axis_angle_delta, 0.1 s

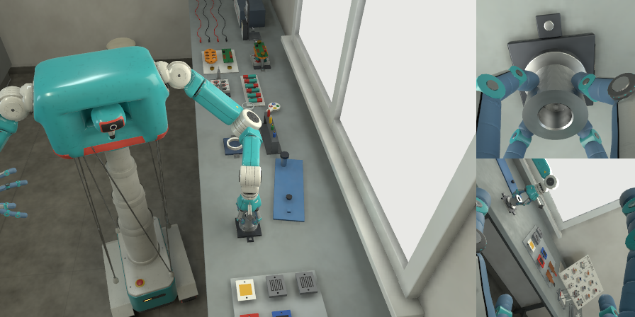R 377 -285 352, 11 99 -7, 94 -8 33, 126, tips 0 -73 123, 72 0 123, 0 72 123, -72 0 123. L 465 401 62, 1 -1 -100, 44 -90 1, 44, tips 0 27 123, 28 0 123, 0 -30 123, -30 0 123. Base. Camera 1338 43 1240, -69 25 -68, 34 94 0

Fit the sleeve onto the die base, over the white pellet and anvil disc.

right position: 0.0 0.0 0.0; rotation: 0.15 -0.99 0.00 0.1
left position: -0.1 -0.1 -0.4; gripper: 2.9; thumb: 0.0 -1.8 -0.8; index: -2.5 -0.1 -1.1; middle: -0.2 2.8 -1.2; ring: 2.6 -0.1 -1.1
base: 0.0 0.0 0.0
